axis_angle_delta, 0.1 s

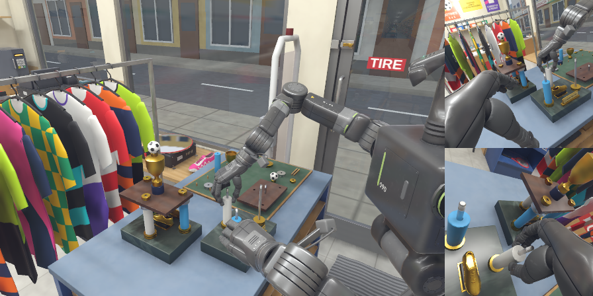R 519 -142 1050, 0 2 -100, 99 17 0, 23, tips 14 28 124, 24 67 126, 6 65 125, -10 43 55, -22 42 51. L 475 174 1138, -10 -56 -82, -64 67 -38, 96, tips 15 12 123, 21 -106 124, 4 -106 125, -13 -107 122, -28 -104 102. Base. Camera 563 691 1606, -3 -91 -40, -100 3 0

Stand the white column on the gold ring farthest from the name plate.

right position: 0.0 0.0 0.0; gripper: 2.5; thumb: 0.0 -0.1 0.0; index: 0.0 0.1 0.0; middle: 0.0 0.1 0.0; ring: 0.0 0.0 0.0; little: 0.1 0.0 0.0
left position: 0.0 0.0 0.0; rotation: 0.94 -0.35 0.00 0.1
base: 0.0 0.0 0.0
